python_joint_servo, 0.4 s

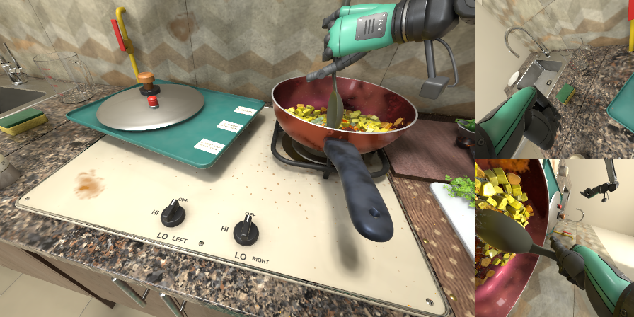R joints 122 61 -89 95 110 -37 -84, 690 -193 193, 89 3 -46, -3 100 -1, 0, tips 63 97 78, 23 46 56, 5 45 53, -12 43 49, -29 44 64. L joints 108 55 -48 66 42 -103 36, 617 517 196, -2 0 -100, -71 -70 2, 0, tips 21 -44 81, 18 -48 124, 6 -44 74, -10 -40 66, -22 -38 60. Torso joints 130. Base. Head 0 24. Camera 217 0 305, 76 0 -65, 0 -100 0
right.servo_j([2.135, 1.062, -1.554, 1.657, 1.916, -0.637, -1.465])
right.gripper.move(0.000)
right.move_thumb(0.063, 0.097, 0.078)
right.move_index(0.023, 0.046, 0.056)
right.move_middle(0.005, 0.045, 0.053)
right.move_ring(-0.012, 0.043, 0.049)
right.move_little(-0.029, 0.044, 0.064)
left.servo_j([1.886, 0.957, -0.834, 1.157, 0.738, -1.799, 0.630])
left.gripper.move(0.000)
left.move_thumb(0.021, -0.044, 0.081)
left.move_index(0.018, -0.048, 0.124)
left.move_middle(0.006, -0.044, 0.074)
left.move_ring(-0.010, -0.040, 0.066)
left.move_little(-0.022, -0.038, 0.060)
torso.move(0.130)
base.move(0.000, 0.000, 0.000)
head.move(0.001, 0.420)

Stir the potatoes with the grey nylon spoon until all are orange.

right.servo_j([2.076, 0.917, -1.505, 1.448, 1.961, -0.654, -1.568])
right.move_thumb(0.064, 0.095, 0.080)
right.move_index(0.023, 0.048, 0.056)
right.move_middle(0.005, 0.046, 0.053)
right.move_ring(-0.013, 0.044, 0.047)
right.move_little(-0.029, 0.045, 0.063)
left.servo_j([1.887, 0.957, -0.834, 1.158, 0.738, -1.801, 0.630])
left.move_thumb(0.022, -0.045, 0.081)
left.move_index(0.017, -0.047, 0.124)
